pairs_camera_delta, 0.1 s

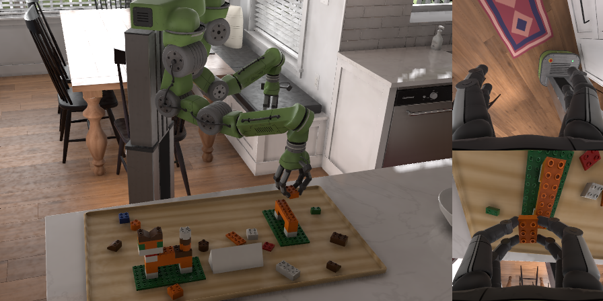R 211 127 1661, -3 89 46, -92 16 -36, 24, tips 19 -19 146, 18 21 146, -18 20 146, -18 -20 146. L 202 -179 2353, -3 89 46, -20 44 -87, 126, tips 18 74 147, 18 -74 147, -18 -74 147, -18 74 147. Base. Camera 982, 3 -89 -46

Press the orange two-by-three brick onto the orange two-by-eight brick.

R: position x=-14 y=+16 z=-31 rotation rx=-0.6 ry=+5.8 rz=+3.6 grip=-15 thumb thumb_x=+0 thumb_y=+33 thumb_z=-19 index index_x=+0 index_y=-46 index_z=-30 middle middle_x=+0 middle_y=-47 middle_z=-31 ring ring_x=+0 ring_y=+45 ring_z=-29 | L: position x=+0 y=+0 z=+0
